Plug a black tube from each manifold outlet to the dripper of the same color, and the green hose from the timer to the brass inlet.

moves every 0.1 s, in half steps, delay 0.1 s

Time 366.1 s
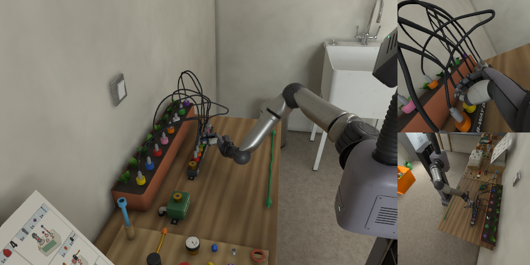C534 R497680507402511517517500599006t512529604i520546605m504549606r491536547e583623488

R501508497
R501510497
R500512496
R500516496
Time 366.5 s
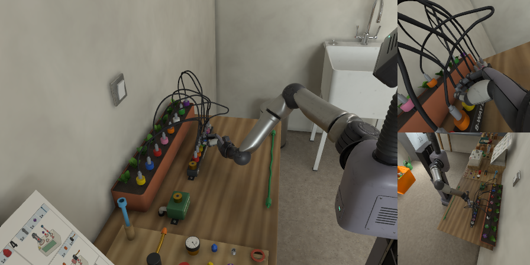C534 R497681507402510517517500599006t513529604i520547605m505549606r491536547e582624488

R497518495
R497518495
hold
hold
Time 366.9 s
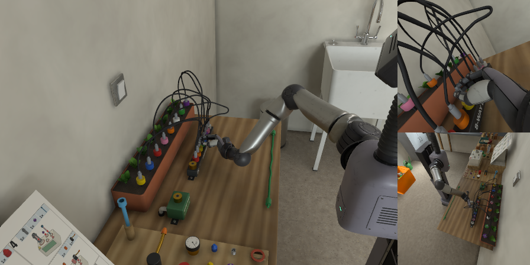C534 R497682507402509517517500599006t514530604i521547606m505550606r491536547e581625487

hold
R497508499
R500498500
R500490500
R499484498
